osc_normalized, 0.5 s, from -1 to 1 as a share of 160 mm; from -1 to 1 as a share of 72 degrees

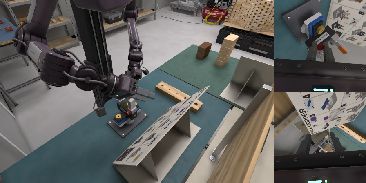R 454 -312 1090, 65 55 -52, -69 15 -70, 45. L 292 -176 920, 37 -77 -52, 69 -15 71, 16. Base. Camera 620 -633 1455, -39 61 -68, 85 53 -2

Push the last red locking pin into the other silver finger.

[0.000, 0.000, 0.000, 0.000, 0.000, 0.000, 0.18, -0.017, -0.064, -0.002, 0.000, 0.000, 0.000, 0.99, 0.000, 0.000, 0.000]
